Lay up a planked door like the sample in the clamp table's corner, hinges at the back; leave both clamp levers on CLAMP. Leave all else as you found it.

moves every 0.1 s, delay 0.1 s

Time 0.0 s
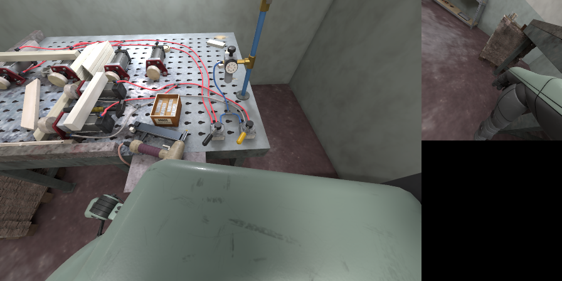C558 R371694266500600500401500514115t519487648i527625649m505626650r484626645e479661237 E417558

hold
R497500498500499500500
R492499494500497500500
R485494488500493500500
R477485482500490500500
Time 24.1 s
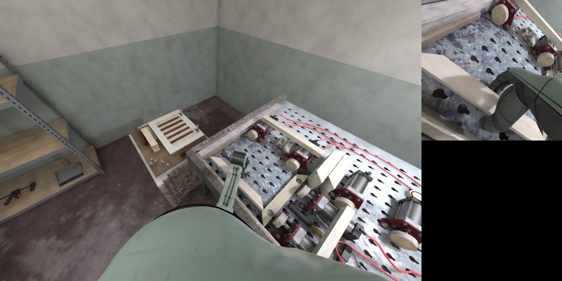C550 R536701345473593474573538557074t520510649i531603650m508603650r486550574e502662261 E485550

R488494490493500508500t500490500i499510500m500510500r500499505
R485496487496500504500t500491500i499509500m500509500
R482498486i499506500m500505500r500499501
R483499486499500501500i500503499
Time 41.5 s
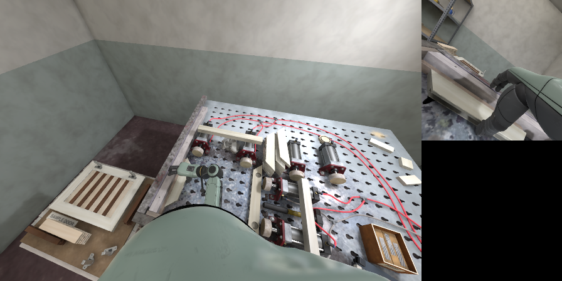C550 R450698347452587514417450524098t520498649i531616650m509615650r487548580e495664251 E485550

R514500522t499500500
R518500533t499498500
R519500542
R517500548t500498500
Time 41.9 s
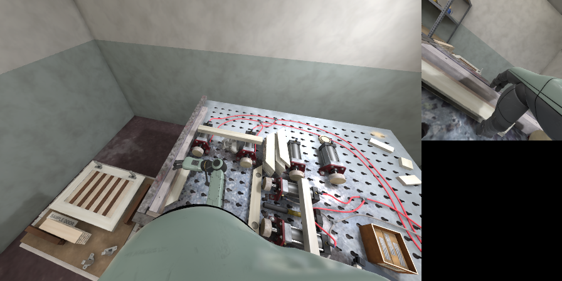C550 R458698360452586514417450524099t520498649i531616650m509615650r487548580e498661265 E485550

R514500547
R510500543
R499500532
R486500519t499498500
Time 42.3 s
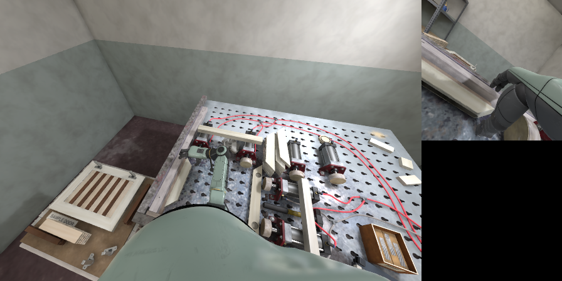C550 R461698378452587513417450524100t520497649i531616650m509615650r487548580e501655284 E485550

R483500504t499499500
R486500491
R490501483
R492501481
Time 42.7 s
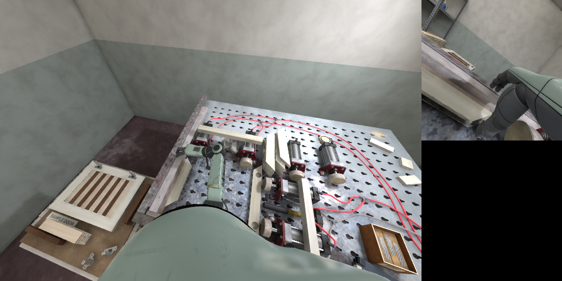C550 R456698378452587513417451524101t519496649i531616650m509615650r487548580e500655284 E485550

R493500481
R493501481t502501500
R494501482
R495501485t503502500
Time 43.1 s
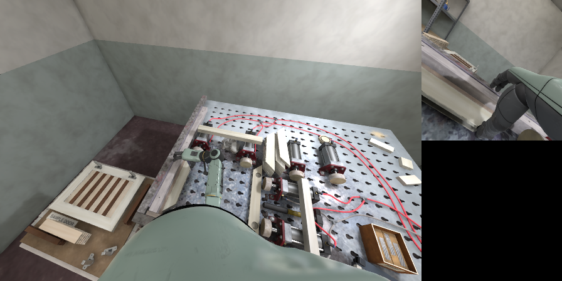C550 R453698369453587514416451524101t517495648i531616650m509615650r487548580e498659275 E485550

R497500491
R498500497t503502500
Rt503503500
hold
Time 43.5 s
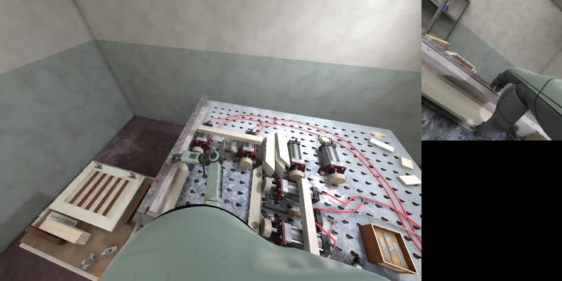C550 R452698366452587514417450524102t519495648i531616650m509615650r487548580e497660270 E485550

R500500500
R503496501t502504501
R506489503
R512480504500506499500
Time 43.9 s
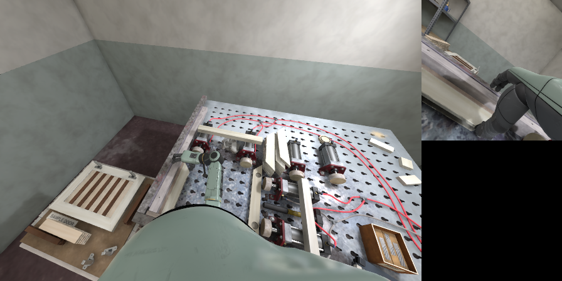C550 R453697366452587514417450524099t520497648i531616650m509615650r487548580e497660271 E485550

R518474504499512498500t500504501m500499500
R525479503498519498500t499506500i500496500m500496500
R532489504498524497500t498508500i500493500m500493500
R535495504498527496500t499509500i500490500m500490500
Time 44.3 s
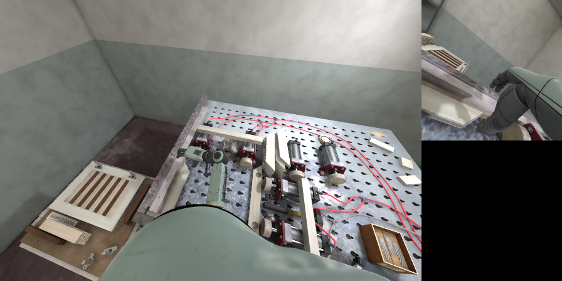C550 R462688369459588522423453543090t520504649i531613650m509613650r487548580e498661265 E485550

R535496505497527496500t499503500i500490500m500489500
R535496506497527497500t500503500i500496500m500495500
R535496506497528497500t500502500i500496500m500496500
R537496502496528497500t500503500i500497500
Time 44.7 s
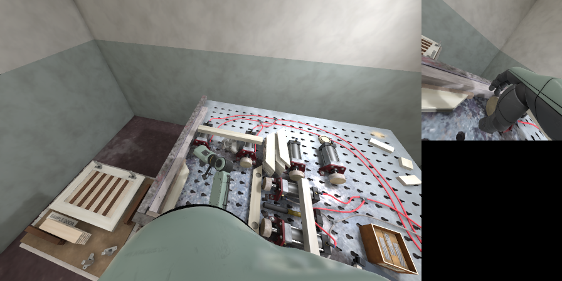C550 R481686371476592532449460576074t520510649i531603650m509602650r487548580e496664251 E485550

R539497497496527498500t500503500m500497500
R540498493496527498500t500499500i499500500m500499500
R541498490496528498500t500500499i500499500m500499500
R541498489495528499500m500501500
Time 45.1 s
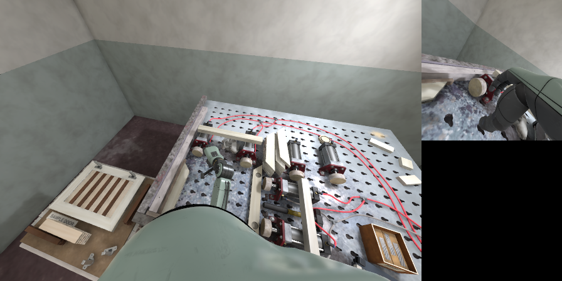C550 R499685369491594532484467593070t520511649i530601650m508600650r487548580e494664242 E485550

R541498489495528500500t500501500
R541499488495528500500
R540499486495528500500
R538498483495528500500
